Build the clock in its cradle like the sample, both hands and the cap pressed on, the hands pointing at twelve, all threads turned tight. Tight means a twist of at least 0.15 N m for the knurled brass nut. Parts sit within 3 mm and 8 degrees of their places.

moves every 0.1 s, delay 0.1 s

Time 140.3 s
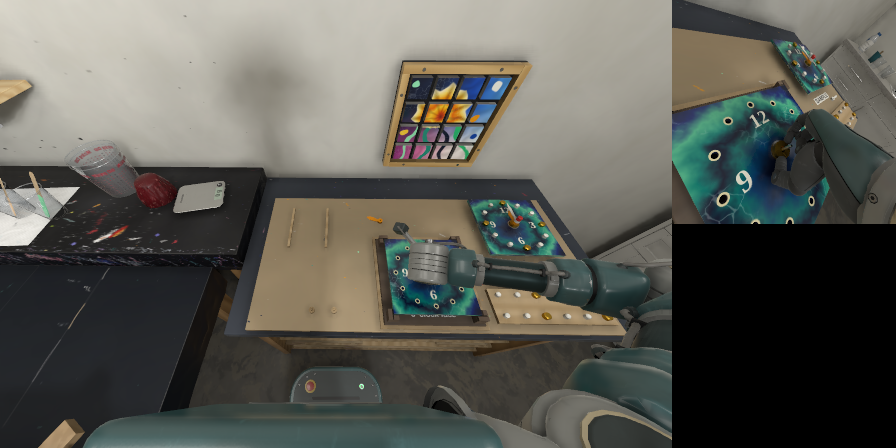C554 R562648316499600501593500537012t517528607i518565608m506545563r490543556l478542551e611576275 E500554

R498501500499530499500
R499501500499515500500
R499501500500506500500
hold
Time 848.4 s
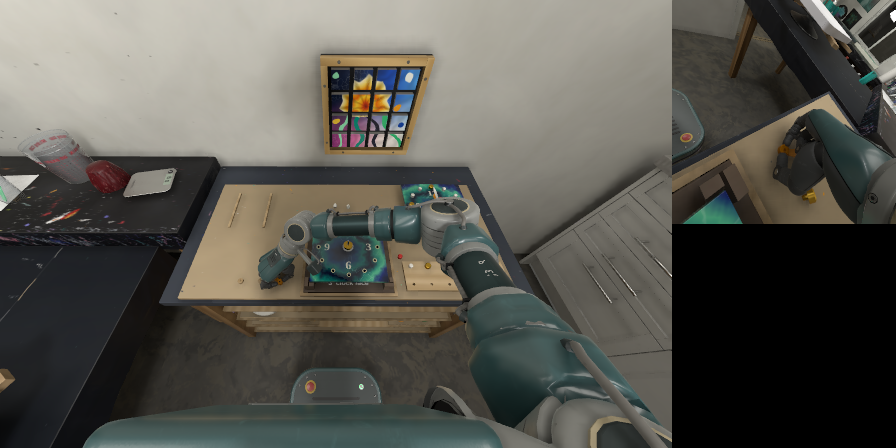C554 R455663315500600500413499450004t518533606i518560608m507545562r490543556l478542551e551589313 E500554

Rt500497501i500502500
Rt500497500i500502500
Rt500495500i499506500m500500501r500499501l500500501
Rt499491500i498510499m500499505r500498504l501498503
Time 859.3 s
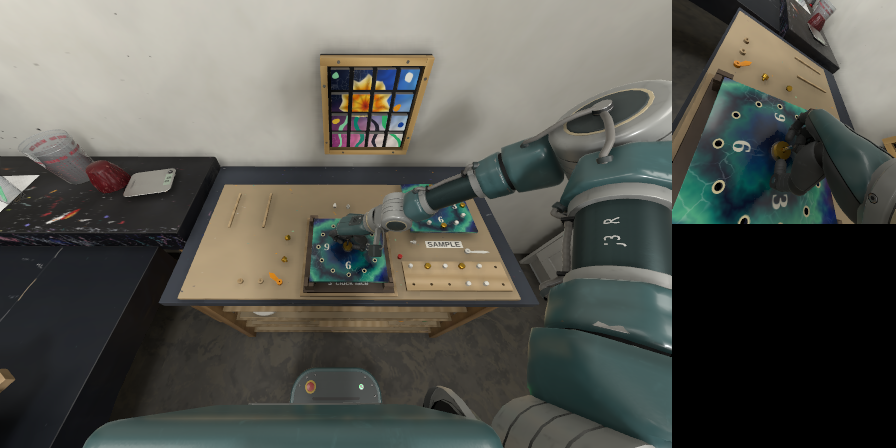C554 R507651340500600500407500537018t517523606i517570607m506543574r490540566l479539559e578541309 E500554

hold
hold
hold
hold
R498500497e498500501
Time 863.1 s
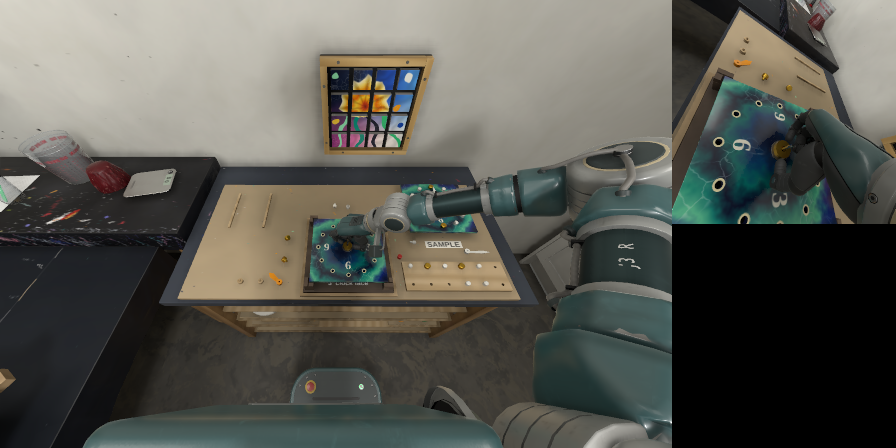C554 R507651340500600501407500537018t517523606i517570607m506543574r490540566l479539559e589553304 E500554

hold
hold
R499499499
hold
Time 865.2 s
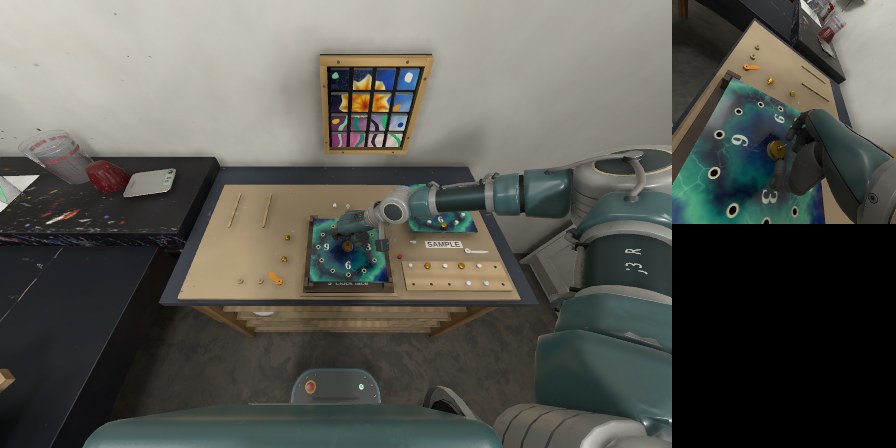C554 R507648340501600501402501519020t517522606i517571607m506543574r490540566l479539559e591559302 E500554

R499500499500463500500
R498499499501461500500
R497499498500460500500
R498500498500460499500e472509517
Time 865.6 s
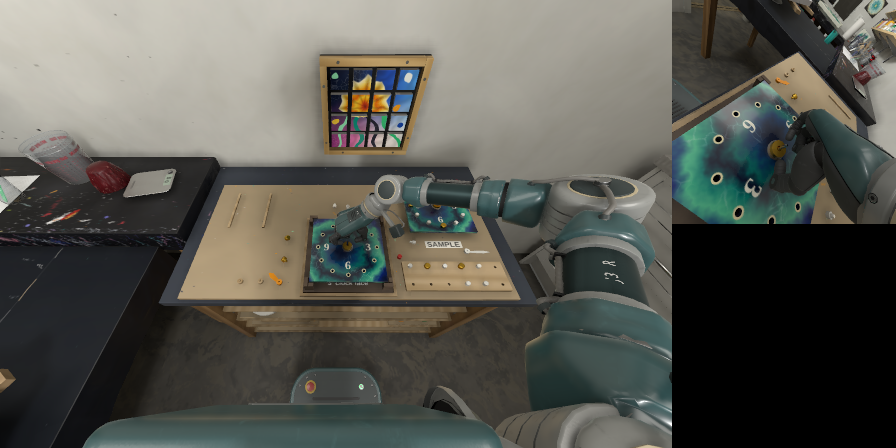C554 R506648340501600501405501468020t517522606i517571607m506543574r490540566l479539559e586569305 E500554

R498500499500461499500
R498500499500462499500
R498500498500467499500e471501515
R499500498500474499500
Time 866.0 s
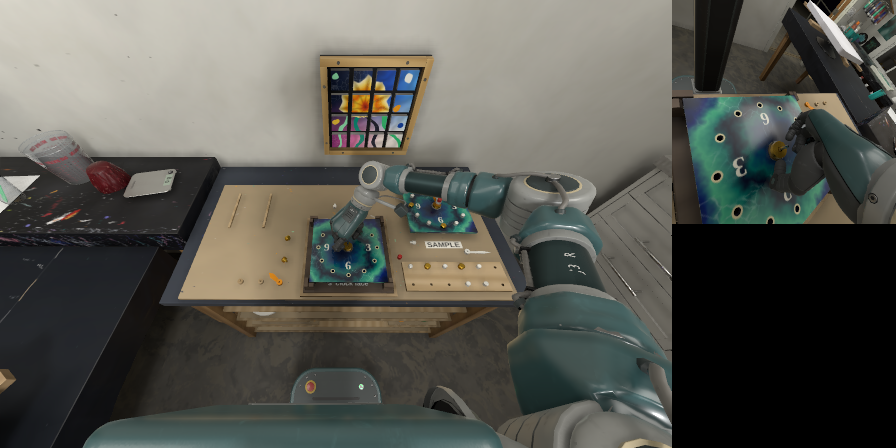C554 R506648340501600501431501428020t517522606i517571607m506543574r490540566l479539559e577571310 E500554

R500499499500485500500
hold
hold
R499500498
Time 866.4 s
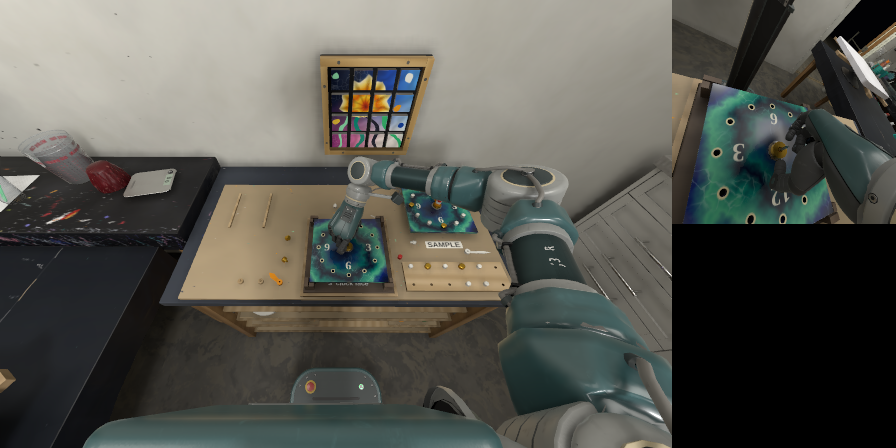C554 R506648340500600501451501413020t517522606i517571607m506543574r490540566l479539559e572570312 E500554

hold
hold
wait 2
R500499500
hold
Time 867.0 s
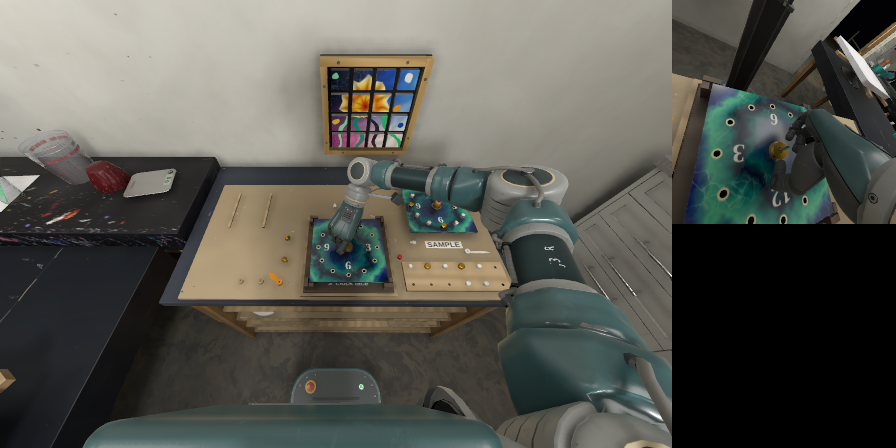C554 R506648339500600501450501413020t517522606i517571607m506543574r490540566l479539559e571570312 E500554

hold
hold
hold
Re502514496
Re503525493
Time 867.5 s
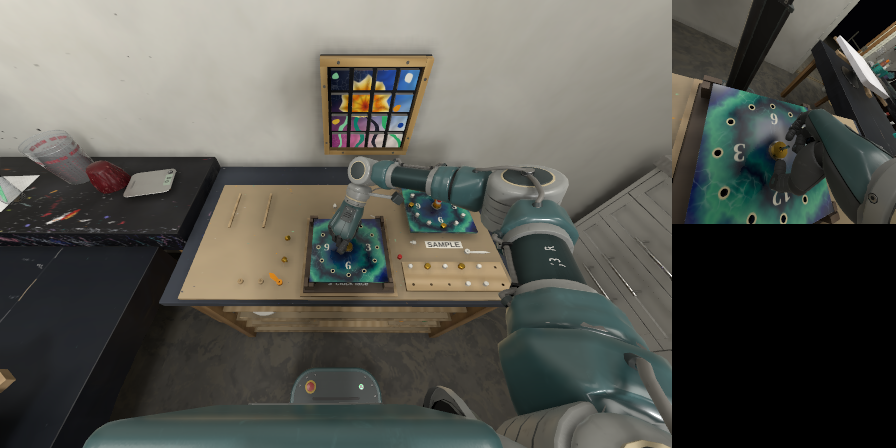C554 R506648340500600501450501413020t517522606i517571607m506543574r490540566l479539559e572570312 E500554

Re502530491
R499500500501500499500e500528491
Re498527491
R499500499e496528490
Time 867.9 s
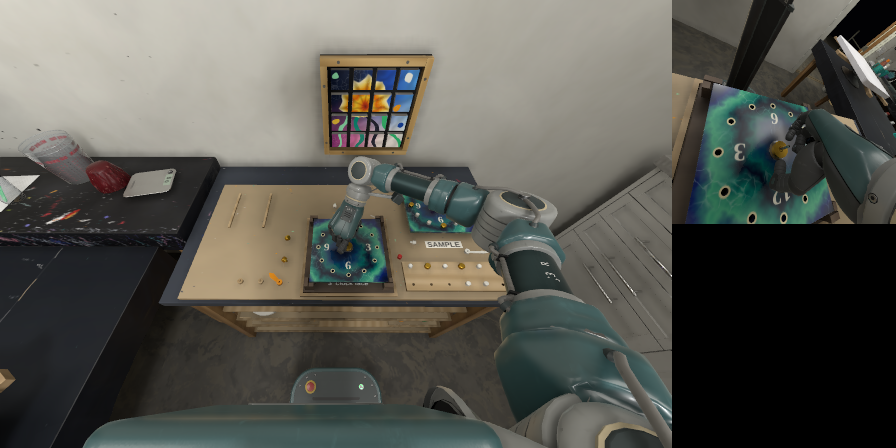C554 R506648340501600501450501413020t517522606i517571607m506543574r490540566l479539559e572583308 E500554

Re494528490
Re493527490
Re491527490
Re489526490
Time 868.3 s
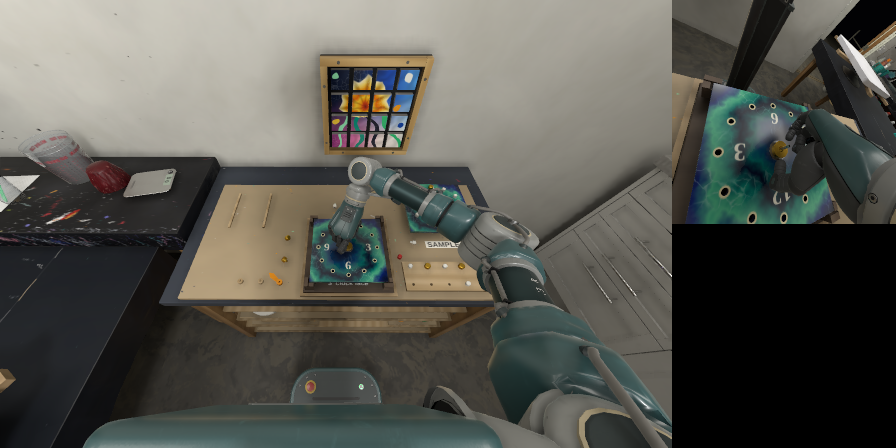C554 R506648340501600501450501413020t517522606i517571607m506543574r490540566l479539559e571592305 E500554

R499499499e489521491
Re493511495
hold
hold
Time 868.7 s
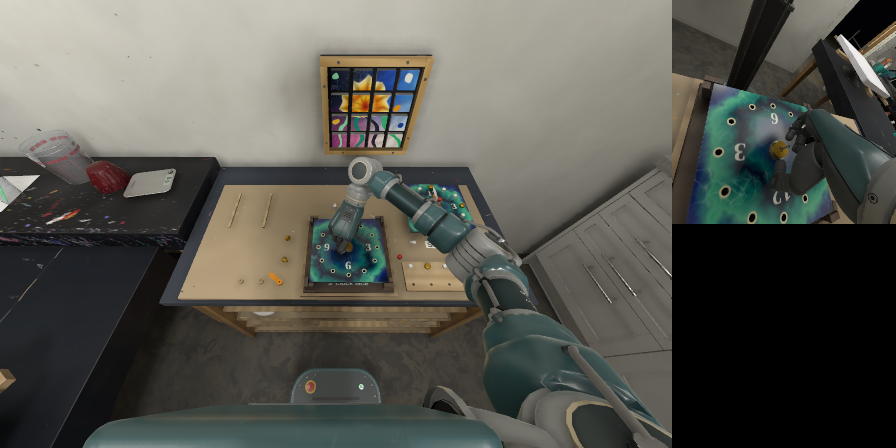C554 R506648340501600501450501413020t517522606i517571607m506543574r490540566l479539559e567600301 E500554

R497503498500494500500
R496507497500488500500t500503500i500498500m500500499r500500499e493495507
R495509496500487500500t500501500i500499500m500501500r500501500e493491509
R497507497500490500500t500502500i500498500m500500499r500500499
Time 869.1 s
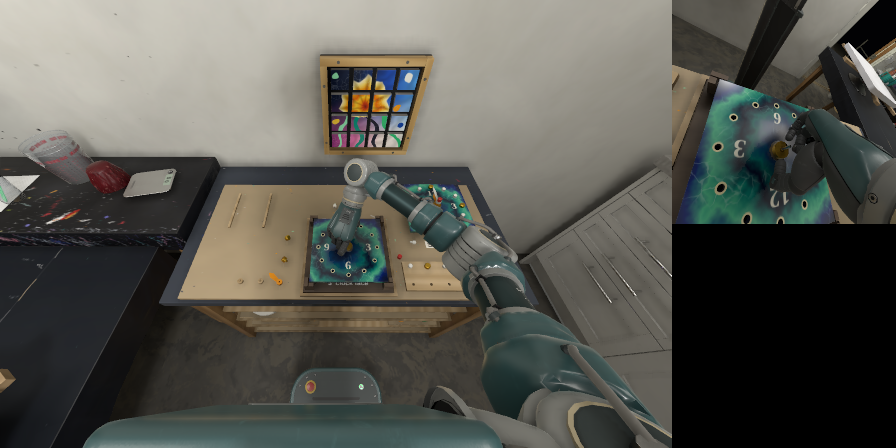C554 R505650339501600501461501408018t517524606i517570607m506543574r490540566l479539559e565598303 E500554

R498504498500494500500t500500501i500500501m500500501r500500501
Ri500501500
Ri500501500
hold
Rt500500499
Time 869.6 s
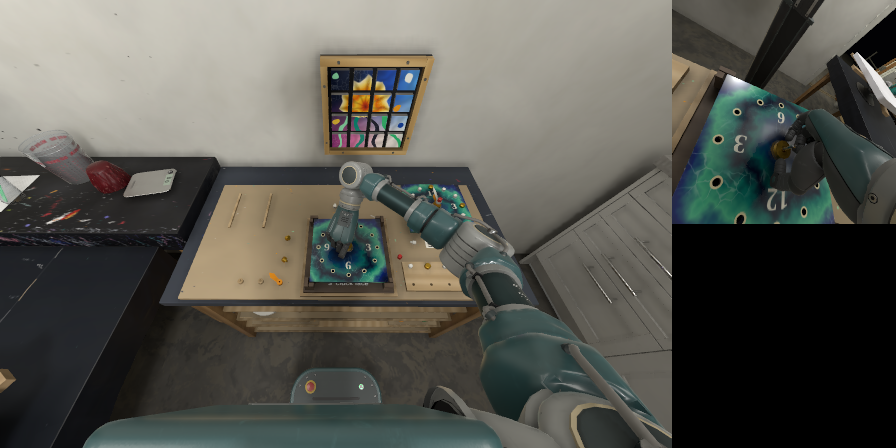C554 R505651339500600501466501406018t517524606i517570608m506544574r490540567l479539559e564598304 E500554

Rm500500499
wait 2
R498499498t500505500i500495500
R497499498500501500500
R497499498500502500500i501495500
R498500498500504500500t500498500i501495500
R498500498500509500500i501495500
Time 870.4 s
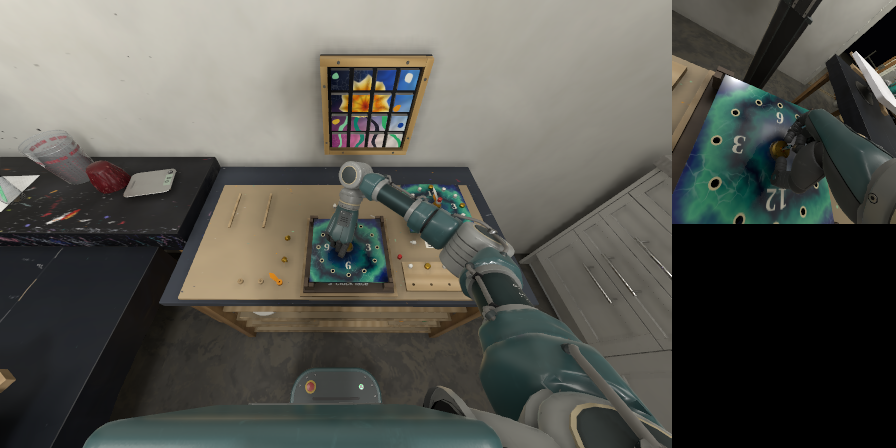C554 R504651339500600501465501406013t517527607i517566608m506543574r490540567l479539559e564598304 E500554

R499500499500516500500t500501499i500498499r500500499
R500500500500530500500t501508497i501495497m500500498r500500497l500500498
R501500500500543500500t501513495i501491495m500500497
R501500498500550500500t502514495i502490495m500500497r500500497l500500497
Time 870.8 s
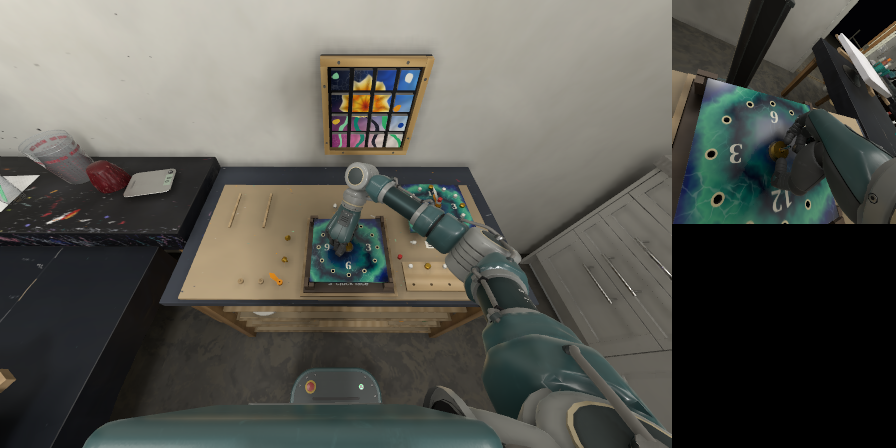C554 R504651339501600501437501422011t516527607i518563607m506543573r490540565l479540558e572602298 E500554

R501500497500551501500t502513495m500500497r500500497e536510469
R501500497500551501500m500500497r500500497l501501498
R500501496500551501500t504512494i502489494m500500497r500500497l501501498
R500501496500550501500m500500497r500500497l500501498
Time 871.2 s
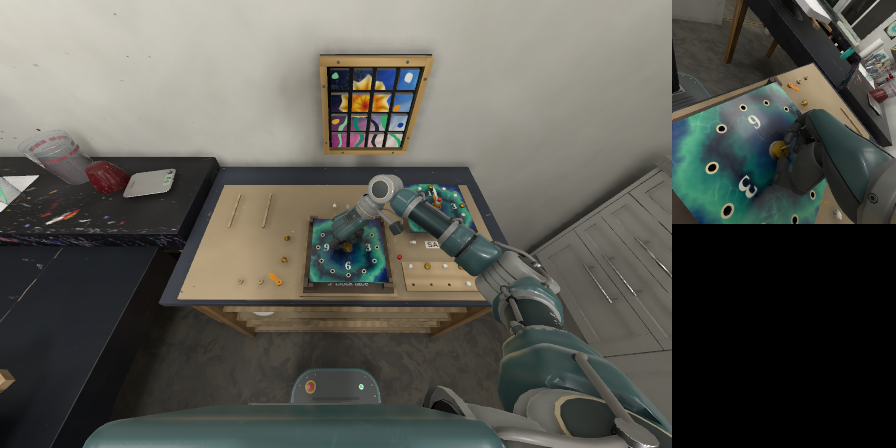C554 R505651339501600501404501474010t514528607i518563608m506544569r490540562l479540556e582604289 E500554

R499501495500548501500
R498501495500545501500t505511494m500500497r500501497l500500498
R498501495500543500500
R497501495500543500500m500501498l500501498e493522478
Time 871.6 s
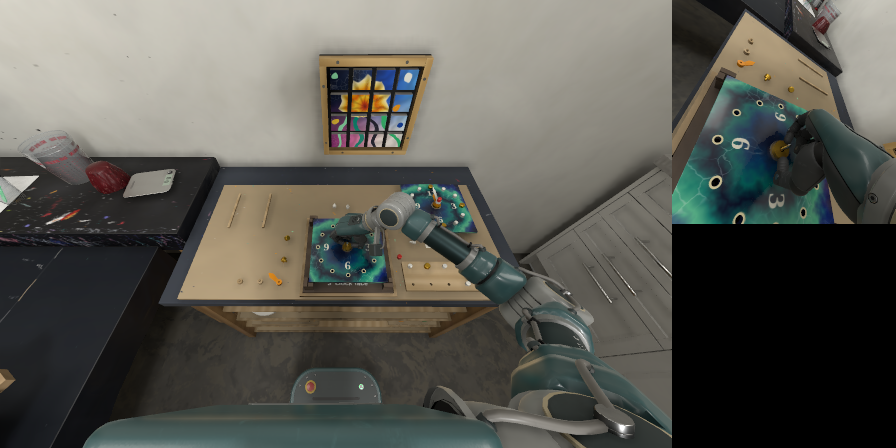C554 R506651340500600500412500547010t515528607i518564608m506544565r490541558l479541553e590609276 E500554

R497501495500545500500
R496502494500548500500m500501498r499501499l500501499
R496502495500550500500
R496502495500551500500
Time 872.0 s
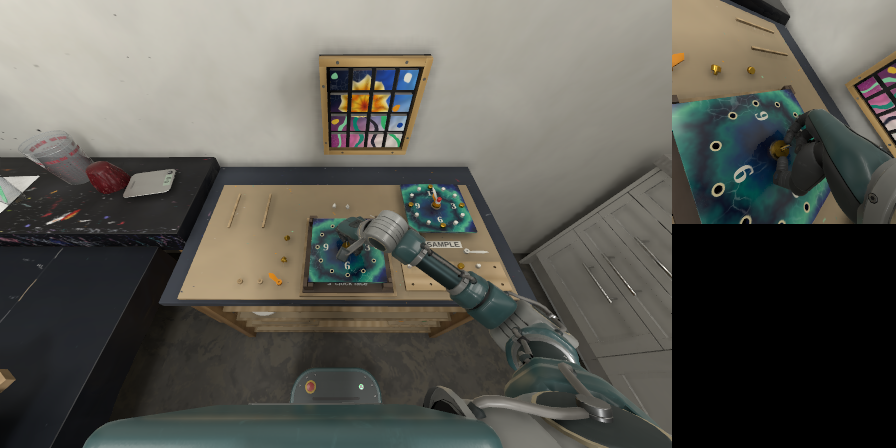C554 R506651339501600500450500587011t515528607i518564608m506545563r490541557l478542551e584617270 E500554

R496502496501552500500t505511495r500502499
R495501496501552500500
R495502497500551500500e443519503
R495502498499551500500e443513507
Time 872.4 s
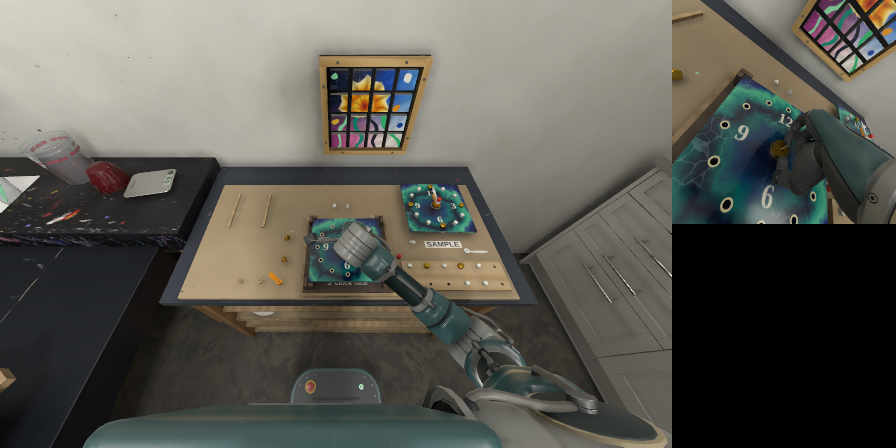C554 R506651339500600501529499596011t516529607i518565608m506545562r490543556l478542551e560631267 E500554

R495501499500550500500e436511502
R494501499500543500500e425512486
R495502499500532499500e427508478
R496502499499518499500e452503484
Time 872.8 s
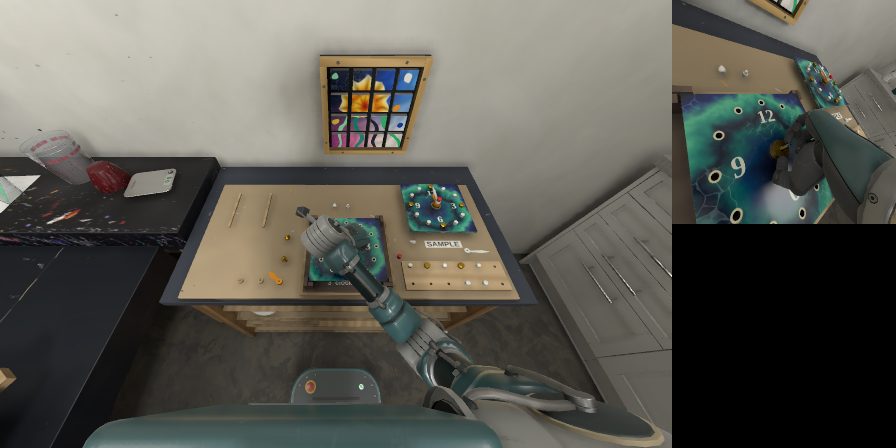C554 R506651338499600501581500559011t516529607i518565608m506545562r490543556l478542551e533635264 E500554

hold
hold
hold
R499500500500500500500
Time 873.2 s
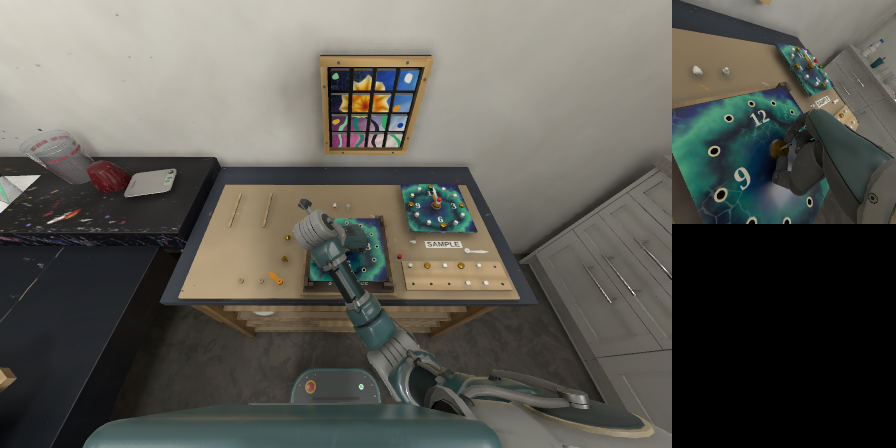C554 R506651338500600501587500550011t516529606i518565608m506545562r490543556l478542551e529635262 E500554

hold
hold
hold
R499500499
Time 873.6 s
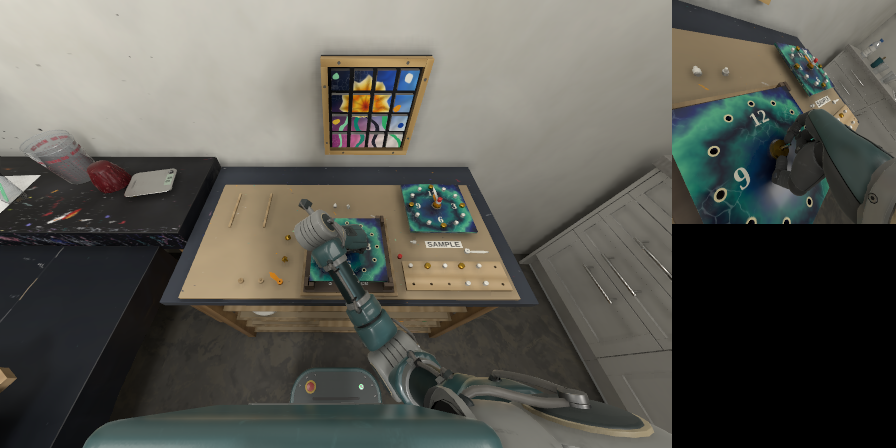C554 R507651338500600501587500550011t517529607i518565608m506545562r490543556l478542551e529636262 E500554

hold
hold
R499500500
R499500499
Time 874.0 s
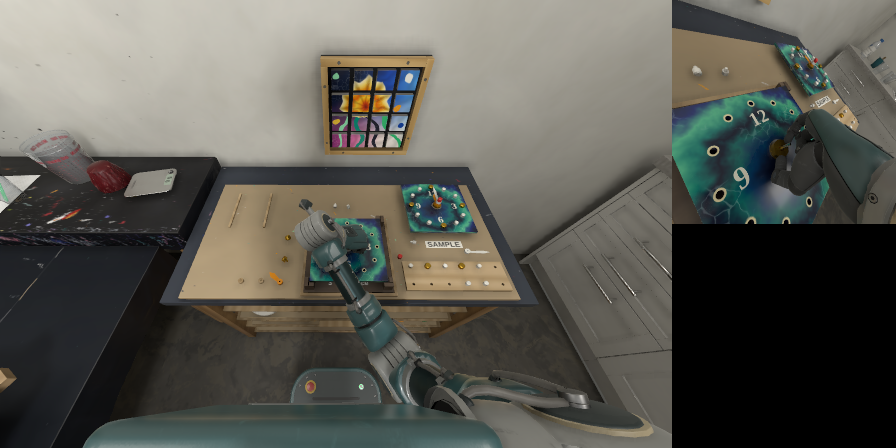C554 R507651337500600501587500550011t518529607i518565608m506545562r490543556l478542551e529636261 E500554

hold
hold
hold
hold
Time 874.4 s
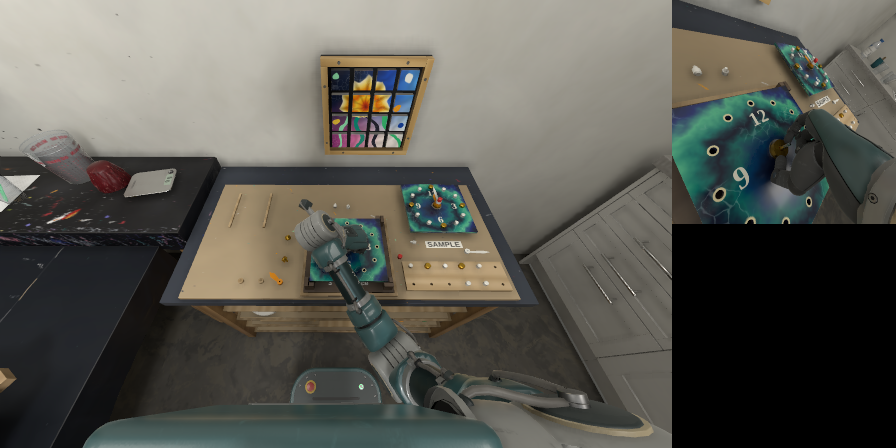C554 R507651337500600501587500550011t518528607i518565608m506545562r490543556l478542551e529636261 E500554

R497500500500499500500t502506497i501493497
R496501501500497499500t500501500i500499500e505499504
R496501501500490499500t500499500i500501500e516500505
R497501501500481500500t500498500i500502500e525501502
R498501501499465500500t500497501i500502500
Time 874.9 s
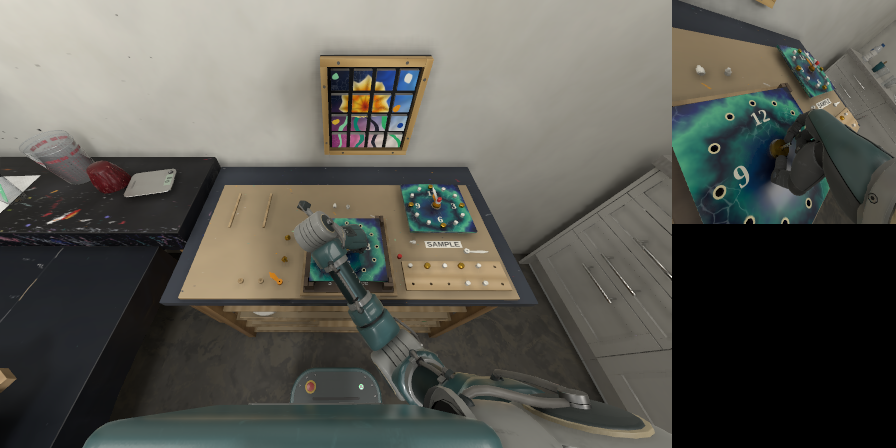C554 R506651338501600501582499558012t518528606i518566608m506545562r490543556l478542551e535636262 E500554

R499500500500451500500t500496501i500502500
R500499499500443499500t500497500i500502500e563496493
R500498499500441500500i500502499
R499498501500441500500
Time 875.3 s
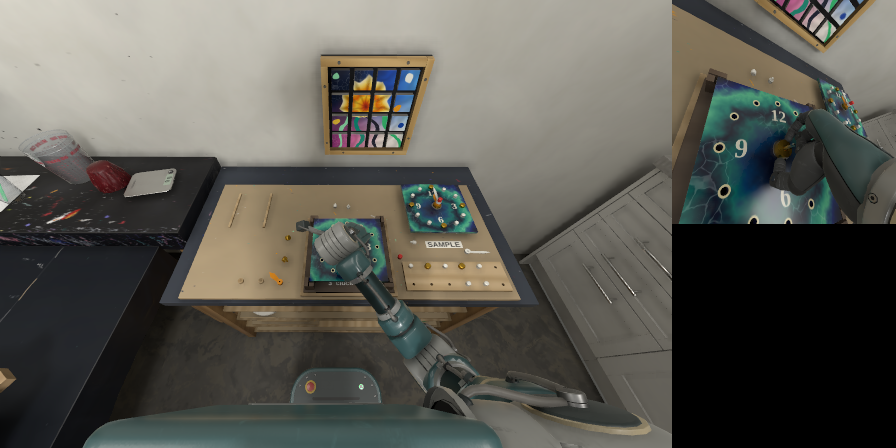C554 R506652338501600500537499593018t518524607i517569608m506545562r490543556l478542551e551636260 E500554

R498498501500441500500
R498498501500443500500m500499502r500499502l500499501
R499499501500446501500t499500500m500499506r500498504l500498503
R499499501500450501500m500499504r500499503l501497503
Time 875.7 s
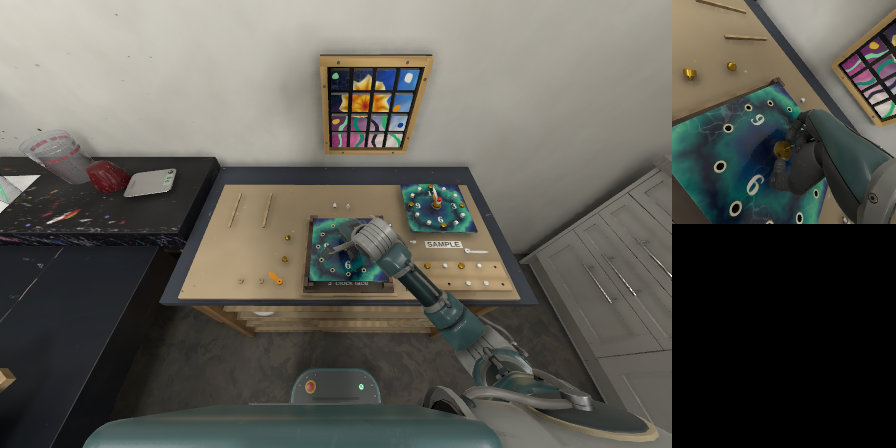C554 R506652339502600500457501590019t518524607i517570607m506545563r490543556l478542551e575627263 E500554

R498499500500454501500m500501505r500497504l501499505
R498499500500456500500m500501505r500498503
R498499500499456500500m500500504r500500502
R498499500499453500500m500500504r500501501l500500501
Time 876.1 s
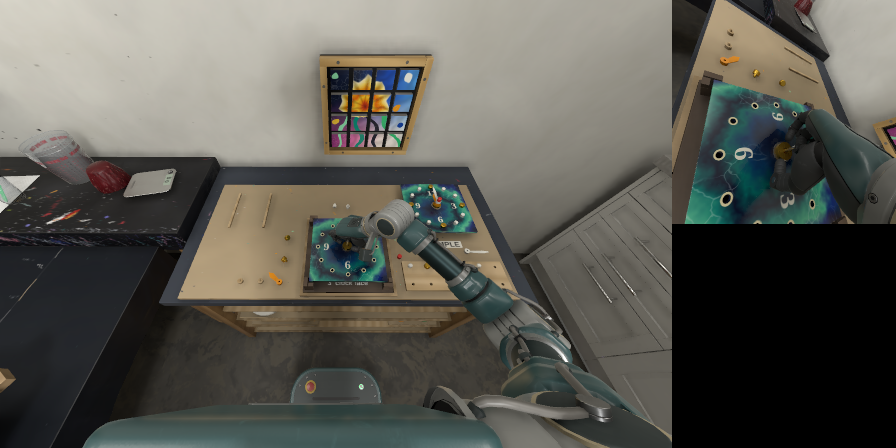C554 R505652339501600501410501543019t517524607i517570607m506544569r490540561l479540557e584616273 E500554

R497499500500449500500m500499502r500501501
R497499499500445500500r500500502
R497499499500443500500r500500502l500500501
R497499498500442500500m500500501r500500502
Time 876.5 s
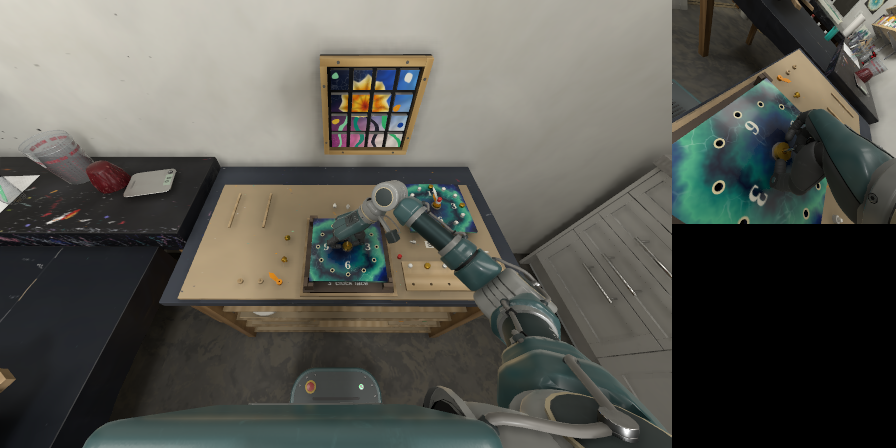C554 R505651339501600501407501464018t517524607i517570607m506543573r490540563l478540558e576608291 E500554

R497500498500443500500r500500502l500500501
R498500498500451499500
R498500498500463499500l501500501e478482523
R499500498500479499500
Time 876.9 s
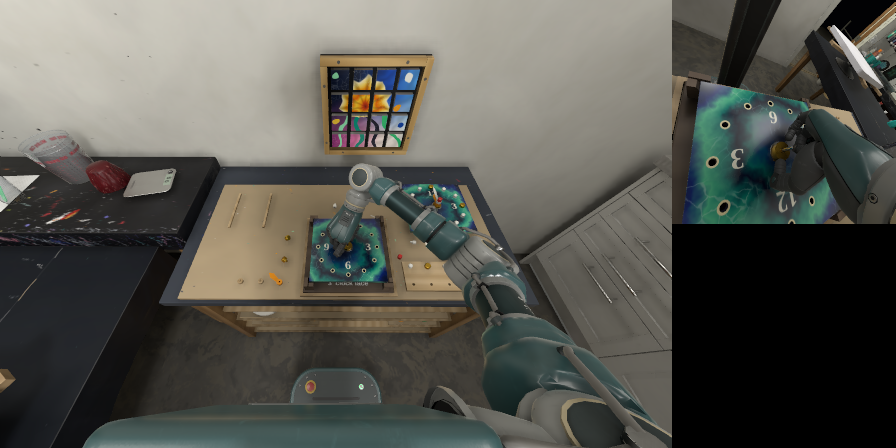C554 R504651338500600501455501411018t517524607i517570607m506543574r490540565l478540559e564601302 E500554

hold
hold
R499499499
Rt500503500i500498501
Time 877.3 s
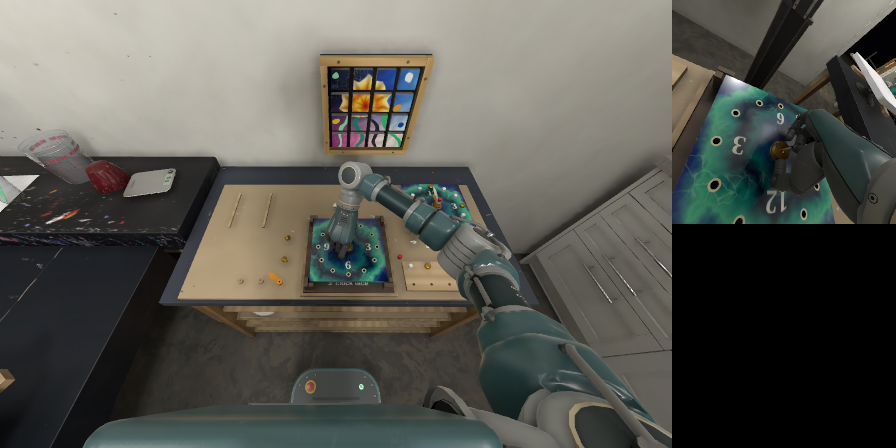C554 R504651338500600501466501406018t517524607i517570607m506543574r490540566l479540559e563600304 E500554

Rt500505500i500496501
R499500499500501500500t500503499i500495500
R499500499500502500500t500499500i500495500
R499500498500504500500i501495500
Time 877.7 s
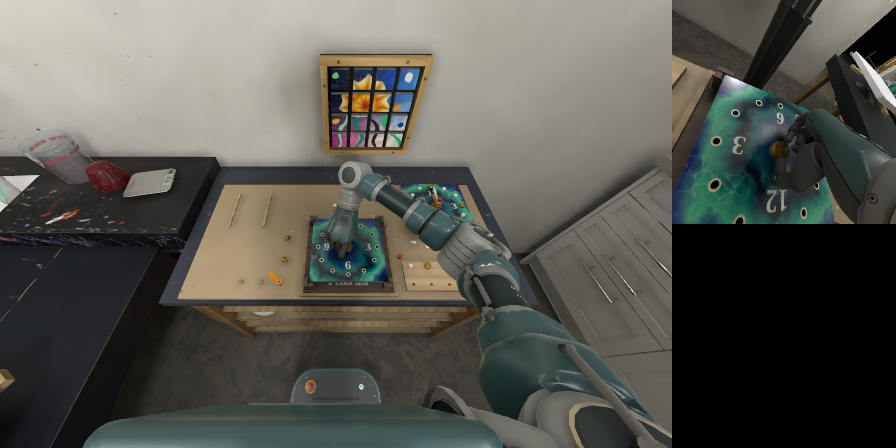C554 R504651338500600501465501406014t517526607i517566608m506543574r490540566l479540559e563600303 E500554

R499499499500509500500t500499500i501495500
R500499499500516500500i501495500
R501500500500530500500t500504499i500498499
R501500500500543500500t501509497i501494496m500500498r500500498l500500498e530510478
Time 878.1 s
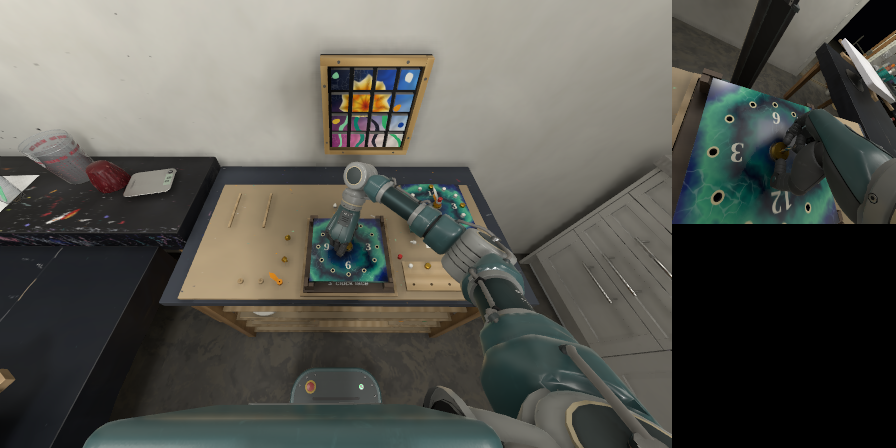C554 R504651339501600500444501417012t517525607i518562608m506543574r490540566l479540559e568602300 E500554

R501500500500549500500t502513495i502490493m500500497r500500497
R501500499500551501500t501513495i502487493m500500497l500500497
R501500498500551501500i502486492m500500497r500500497
R501500498501551501500t502511495m500500497r500500497l501501498
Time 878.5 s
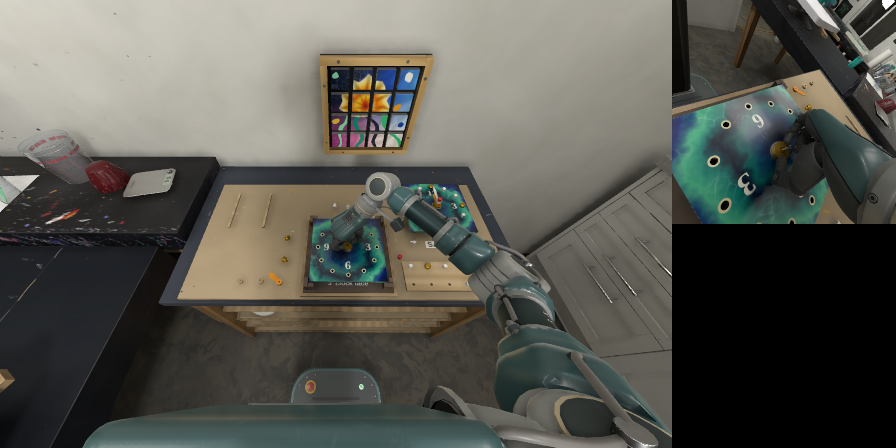C554 R505651339501600500406501465011t516527607i518563609m506544571r490540563l479540557e578605291 E500554

R500500498501549500500i503486492m500500497r500500497l501501498
R500500497500548500500m500500497r500500497l500501498
R500500496500545501500
R499501496501543501500m500500497r500501497l500500498
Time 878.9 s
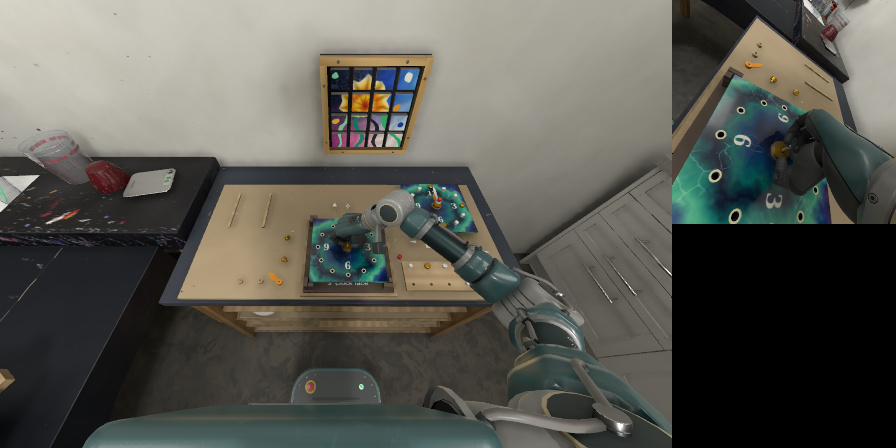C554 R506651339501600500406501533011t516528607i518564609m506544567r490540559l479541554e588609279 E500554

R499501496501544500500
R498501495500546500500m500501498l500501498
R498501495500548500500m500501498r499501499
R498501495500550500500
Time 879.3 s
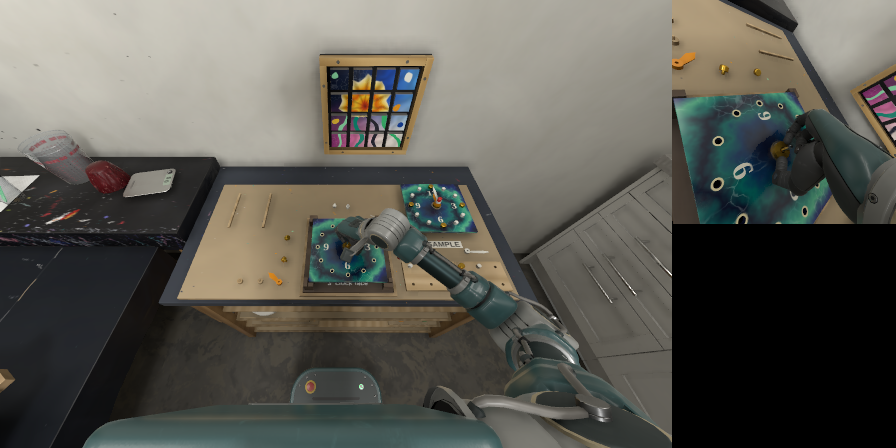C554 R506651339500600500451500587011t516528607i518564609m506544564r490541557l478542552e583619269 E500554

R497501495500551500500
R497501495500551500500r500501499
R497501496500551500500
R496501496500551499500
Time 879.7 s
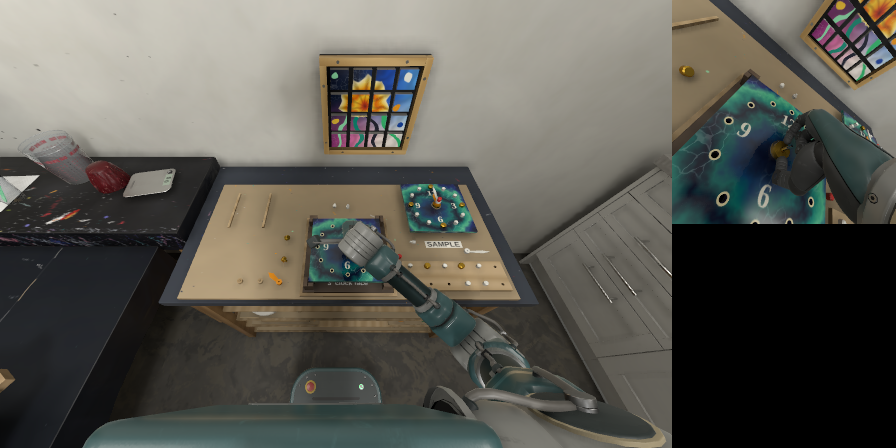C554 R506651339499600501520500598011t517528607i518564609m506545563r490542556l478542551e564630265 E500554

R496501496500551499500
R496501497500550500500
R496501498500543500500e435506494
R496501498500532499500e434505485
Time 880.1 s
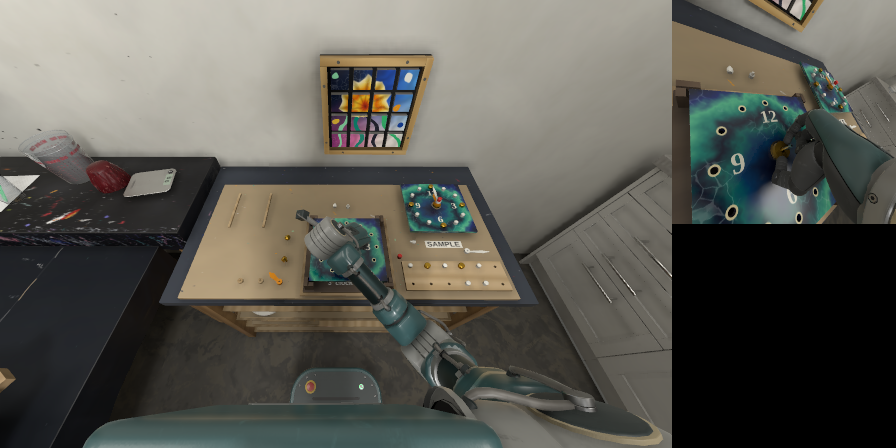C554 R506651338499600501573499568011t516528607i518564609m506545563r490543556l478542551e547634266 E500554

R496501497499518499500e454502486
hold
hold
R497501498
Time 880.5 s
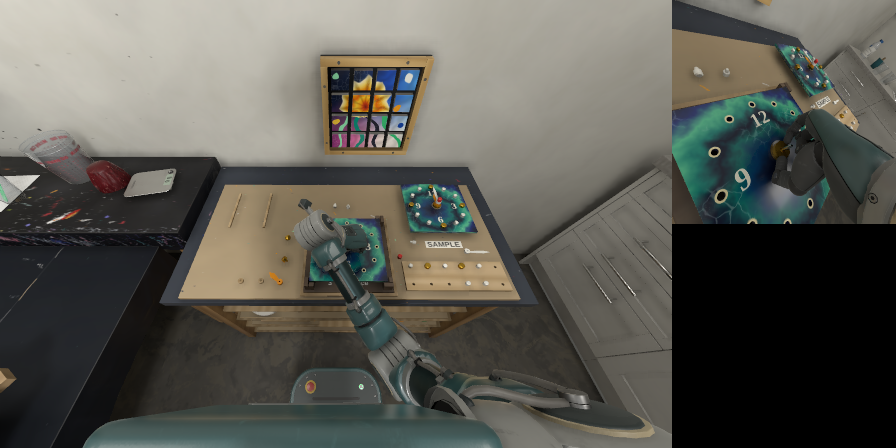C554 R506651338500600501586499550011t517528607i518564609m506545563r490543556l478542551e529635262 E500554

R499500499500500500500
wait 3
R499500499
hold
hold
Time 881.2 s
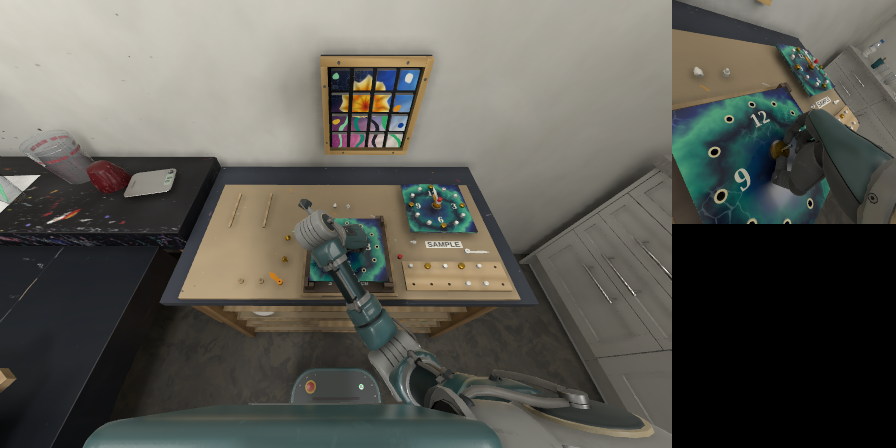C554 R506651338500600501586500550011t517528607i518564609m506545563r490543556l478542551e529635262 E500554

hold
Rt502510497
R498500499500499500500t501505498i501493496
R497501499500497499500t500500499i500500501e505500503
R497501499500491499500t500499500i500501500e516500504
R497501499500482500500t500498500i500502500
R499501499499467500500t500497500i500502499
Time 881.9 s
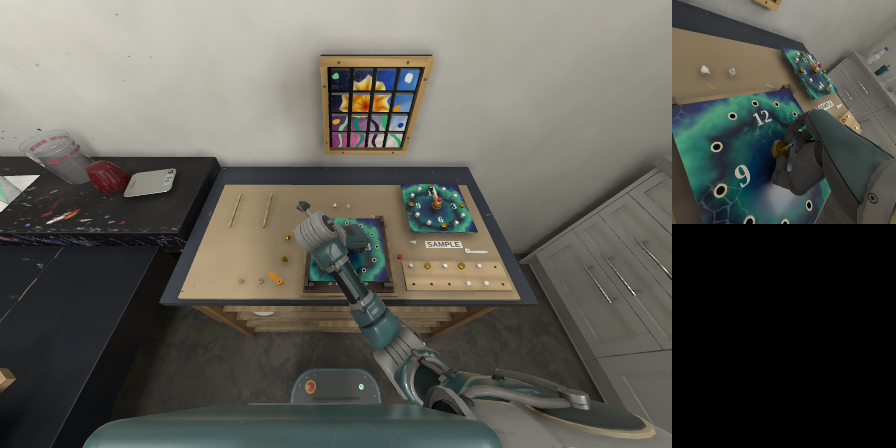C554 R506652338500600501579499561013t517527607i518567609m506545563r490543556l478542551e535636262 E500554

R499500499499453499500t500496500i500502499e552501493
R500499500500445499500i499504499m500499505r500498503l500500502
R499498501500444500500i499503499m500499506r500498506l501498505
R499498501500444500500i499501499m500500506r500499505l500499503
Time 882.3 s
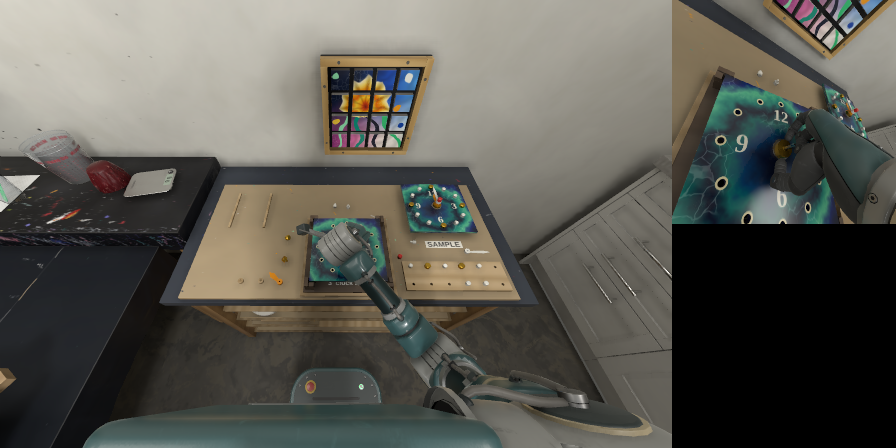C554 R506652338501600500520500598019t517523607i517571608m506544567r490541559l478541554e557634260 E500554

R499498501500445501500m500500506l500498505e560477508
R499499500500454501500i500499500m500500505r500500502
R499498501500465501500i500499500m500500503r500500502l501499503
R498499500500480501500m500500502r500500502
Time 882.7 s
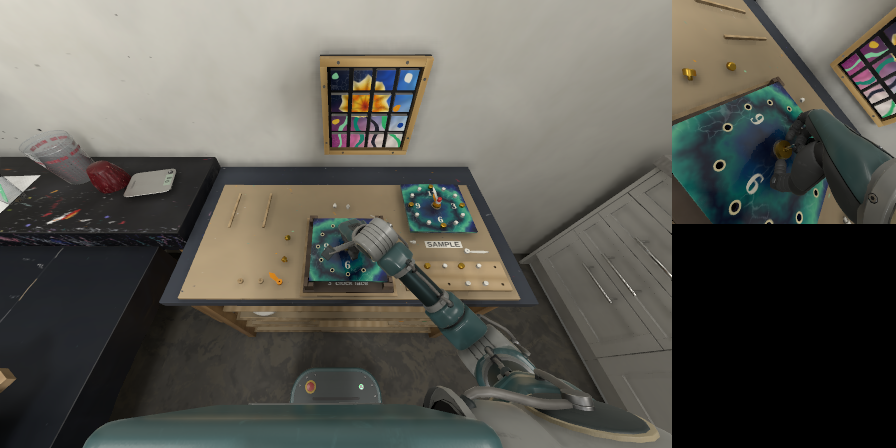C554 R506652339501600500460500592019t517523607i517571608m506544573r490541562l478539558e573628263 E500554

Rr500500502l501500501
Rr500500502
Rr500500502
hold
hold
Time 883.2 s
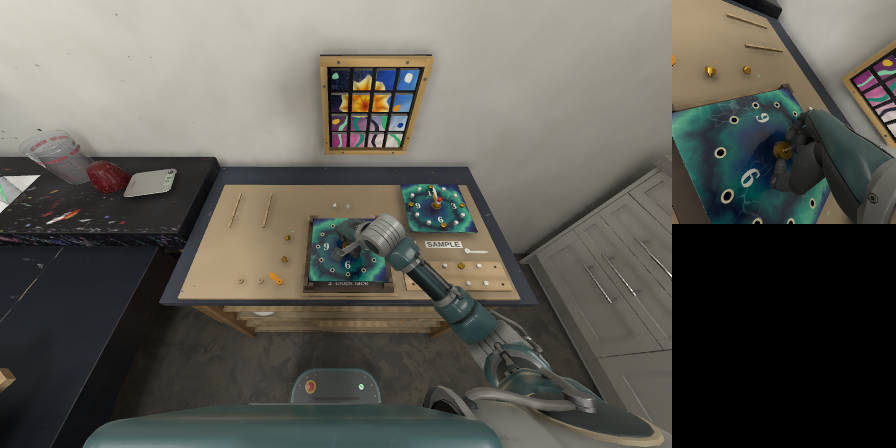C554 R506652339500600500450500586018t517523607i517570608m506544574r490541566l479539559e577625264 E500554

hold
R501500501
R502501502
hold
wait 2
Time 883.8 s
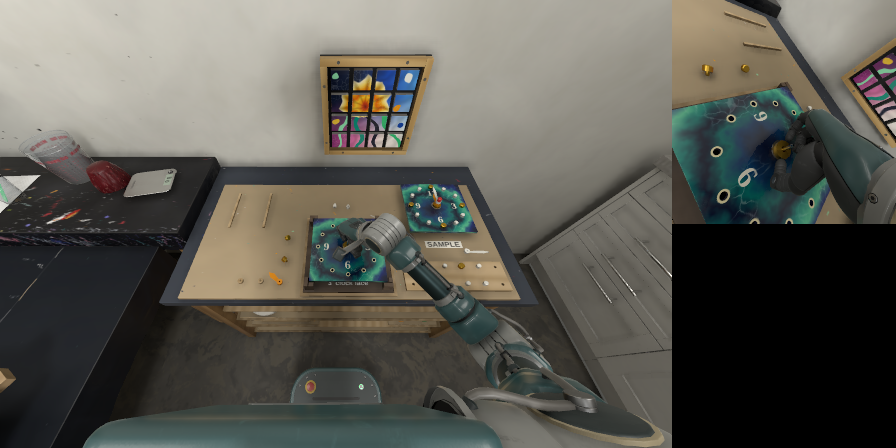C554 R506652340500600500450500587018t517523607i517570608m506543574r490541566l479539559e578625264 E500554

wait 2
Rt501505500i501495500
hold
R499500499501501500500i501495500
Rt500502500i500495500
R499499499500501500500t500500499i500497499
